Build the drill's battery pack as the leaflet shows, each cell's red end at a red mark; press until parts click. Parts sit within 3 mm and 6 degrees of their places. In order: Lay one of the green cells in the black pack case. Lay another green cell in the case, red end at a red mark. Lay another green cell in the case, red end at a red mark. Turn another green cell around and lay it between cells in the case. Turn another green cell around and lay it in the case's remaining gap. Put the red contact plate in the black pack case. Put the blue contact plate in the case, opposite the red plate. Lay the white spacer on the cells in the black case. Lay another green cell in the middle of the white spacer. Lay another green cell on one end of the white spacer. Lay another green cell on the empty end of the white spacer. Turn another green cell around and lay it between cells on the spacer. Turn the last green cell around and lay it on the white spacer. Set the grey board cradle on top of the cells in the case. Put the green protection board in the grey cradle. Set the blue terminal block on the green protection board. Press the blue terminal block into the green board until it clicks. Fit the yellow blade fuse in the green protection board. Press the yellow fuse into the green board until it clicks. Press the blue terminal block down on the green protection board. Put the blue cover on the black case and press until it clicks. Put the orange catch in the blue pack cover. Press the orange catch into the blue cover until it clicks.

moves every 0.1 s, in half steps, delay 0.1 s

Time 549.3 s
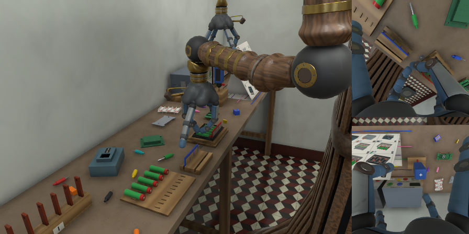C523 R556560607500600500404500471121t500430679i646500658m500570679r354500658e655475581 L517606466500600501412500547000t500510675i641500661m500492674r359500662e569534374

L470516449
L480516465m500496502
L491514480r498500498
L496508489
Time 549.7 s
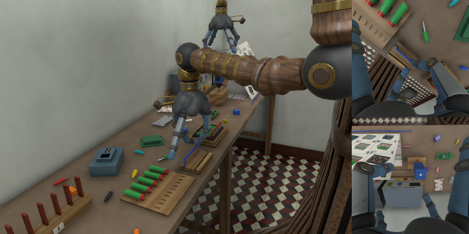C523 R556560607500600500404500471121t500430679i646500658m500570679r354500658e655475581 L509609454500600501412500547013t500516679i645500659m500484679r355500659e572533371

L498502496
Lr498500498
Lr497500497
hold
hold
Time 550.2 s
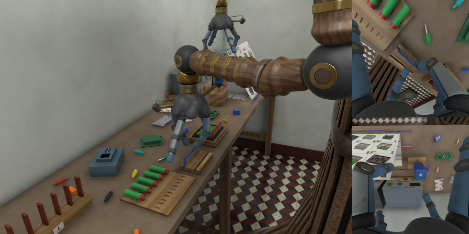C523 R556560607500600500404500471121t500430679i646500658m500570679r354500658e655475581 L508610452500600500412500547013t500517679i646500658m500484679r357500660e572533370

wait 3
L501502498r496500496
L501508498
L501516496500498500500
L501522496
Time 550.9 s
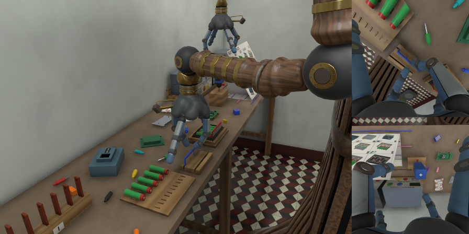C523 R556560607500600500404500471121t500430679i646500658m500570679r354500658e655475581 L508612452500600500412500547013t500517679i646500658m500484679r357500660e572533371

L501526496
L500524497502500501500
L500520497
L503514497
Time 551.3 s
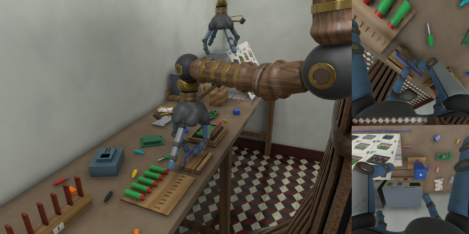C523 R556560607500600500404500471121t500430679i646500658m500570679r354500658e655475581 L508617452500600500411500546013t500517679i646500658m500484679r357500660e572534371

L501510498
hold
hold
Lt500497500m500502500r497500498
Lt500495500m500505500
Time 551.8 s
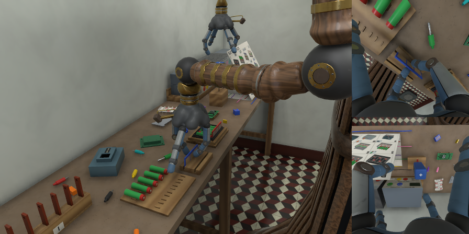C523 R556560607500600500404500471121t500430679i646500658m500570679r354500658e655475581 L508619452500600500411500546013t500517679i646500658m500484679r357500660e572534371

Lt500495500
Lt500495500m500505500
Lt500495500m500505500
Lt500495500m500505500
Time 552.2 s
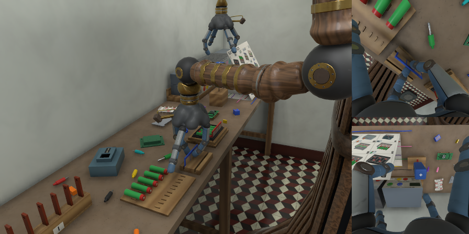C523 R556560607500600500404500471121t500430679i646500658m500570679r354500658e655475581 L508619452500600500411500546005t500512679i646500658m500488679r355500658e572534371

Lt500498499m500504498
Lt500494495i496500504m500511493r504500504
Lt500489492i492500506m500517488r508500506
Lt500488492m500517488
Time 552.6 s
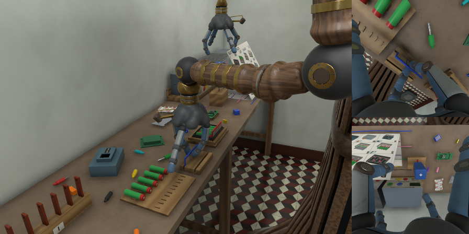C523 R556560607500600500404500471121t500430679i646500658m500570679r354500658e655475581 L508619452500600500411500546000t500510679i645500658m500490679r354500658e572534371

Lt500488493i492500506m500517489r508500506
Li492500506r508500506
Li492500505r508500505
Li492500505r508500505
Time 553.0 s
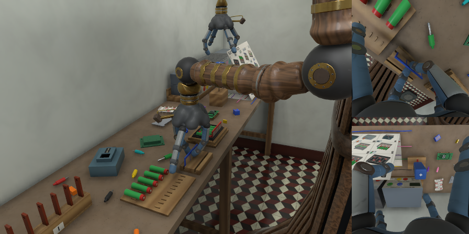C523 R556560607500600500404500471121t500430679i646500658m500570679r354500658e655475581 L508619452500600500411500546000t500509678i635500666m500491678r364500666e572534371

Li492500505r508500505
L501498496i492500505r508500505
L501486496i491500505r509500505
L502472501i492500504r509500504
